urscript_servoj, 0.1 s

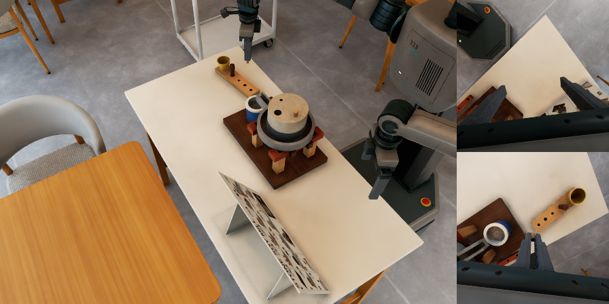R joints 110 67 -97 104 -80 99 -104, 543 -451 235, 0 -1 -100, -63 -78 0, 9. L joints 120 44 -106 114 -69 86 34, 529 219 256, 0 0 -100, 54 84 0, 128. Torso joints 617. Base. Camera 1174 585 1258, -27 -53 -81, -87 49 -4
servoj([1.9237, 1.1757, -1.6966, 1.8152, -1.4002, 1.7308, -1.8207]) # right
rq_move(238) # right
servoj([2.0857, 0.7711, -1.8520, 1.9929, -1.2093, 1.5063, 0.5882]) # left
rq_move(0) # left
set_torso([0.617])
set_base([0.000, 0.000, 0.0000])

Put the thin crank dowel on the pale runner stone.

servoj([1.9753, 1.0401, -1.6646, 1.8227, -1.3110, 1.7672, -1.6320]) # right
rq_move(255) # right
servoj([2.0838, 0.7724, -1.8531, 1.9953, -1.2120, 1.5037, 0.5892]) # left
set_torso([0.619])
set_base([0.000, 0.000, 0.0001])
